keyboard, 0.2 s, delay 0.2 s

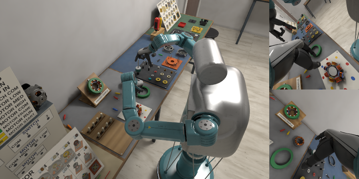R 59 828 1071, 0 100 0, -87 0 50, 72, tips 16 -12 123, 15 106 124, 6 43 74. L 21 902 848, -3 100 -5, -45 -5 -89, 13, tips 15 -27 124, 15 -67 126, 7 -44 74. Base. Camera 1062, 0 71 70, 100 0 0

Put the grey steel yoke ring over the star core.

L> x1 B 22 -5 -1.3
